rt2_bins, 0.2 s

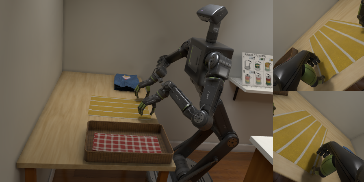R 362 -147 41, 3 -1 -100, 100 -2 3, 46, tips 15 16 125, 21 77 126, 4 77 125, -13 78 122, -27 80 109. L 367 93 39, 4 0 -100, -100 8 -4, 46, tips 15 -16 124, 21 -78 125, 4 -77 125, -13 -78 122, -28 -80 109. Base. Camera 668 1410 722, -15 -91 -38, -98 11 13

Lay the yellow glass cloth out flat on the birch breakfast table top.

0 128 128 121 129 130 126 133 128 128 128 128 128 128 128 128 128 128 128 128 128 128 128 129 128 121 128 130 134 132 128 128 128 128 128 128 128 128 128 128 128 128 128 128 128 128 128 128
